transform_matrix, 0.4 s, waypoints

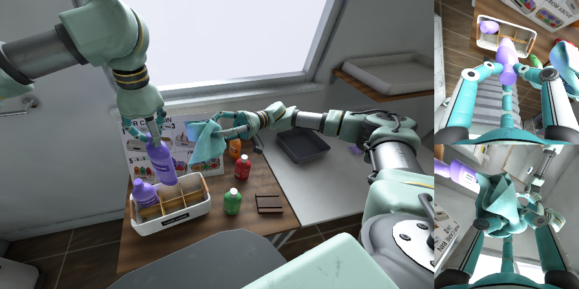R 458 -175 370, -8 99 7, 1 -7 100, 12, tips 0 0 145, 15 12 150, -17 13 143. L 467 -10 409, 1 3 -100, 67 -74 -1, 20, tips 0 21 146, 15 -6 146, -16 -8 145. Base. Head -23 46. Camera 102 -34 723, 64 -27 -72, -39 -92 0
right matrix: -0.997 0.009 -0.082 0.458 -0.082 -0.071 0.994 -0.175 0.003 0.997 0.071 0.370; gripper: 0.012; thumb: 0.000 0.000 0.145; index: 0.015 0.012 0.150; middle: -0.017 0.013 0.143
left matrix: 0.739 0.674 0.014 0.467 0.673 -0.739 0.025 -0.010 0.028 -0.009 -1.000 0.409; gripper: 0.020; thumb: 0.000 0.021 0.146; index: 0.015 -0.006 0.146; middle: -0.016 -0.008 0.145
base: 0.000 0.000 0.000
head: -0.400 0.800

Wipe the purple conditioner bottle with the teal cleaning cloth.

right matrix: -0.997 0.010 -0.082 0.458 -0.083 -0.068 0.994 -0.182 0.005 0.998 0.069 0.371; gripper: 0.020; thumb: 0.000 0.024 0.127; index: -0.024 -0.014 0.117; middle: 0.000 0.000 0.131
left matrix: 0.148 0.989 0.006 0.490 0.988 -0.148 0.030 -0.003 0.030 0.001 -1.000 0.344; gripper: 0.006; thumb: 0.001 -0.005 0.131; index: -0.013 0.012 0.124; middle: 0.011 0.011 0.124
